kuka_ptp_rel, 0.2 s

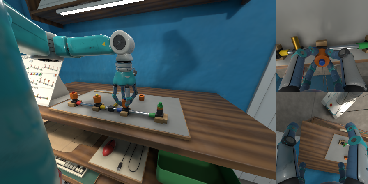R joints 123 34 -79 78 123 -98 -18, 417 -21 360, 0 0 -100, 0 100 0, 126, tips 0 -73 123, 72 0 123, 0 72 123, -72 0 123. L joints 34 79 -34 129 -98 93 33, 338 357 72, 0 1 -100, 93 -36 -1, 24, tips 0 19 123, 19 0 122, 0 -18 123, -19 0 122. Torso joints 419. Base. Head 47 19. Camera 140 68 234, 64 69 -33, 73 -68 0

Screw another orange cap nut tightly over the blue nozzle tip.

R: PTP_REL {A1 0.03, A2 0.04, A3 0.02, A4 0.09, A5 0.02, A6 0.01, A7 0.07}
L: PTP_REL {A1 0.58, A2 0.56, A3 -0.64, A4 -0.03, A5 0.59, A6 -0.79, A7 -19.73}
L: GRIP(9.1)
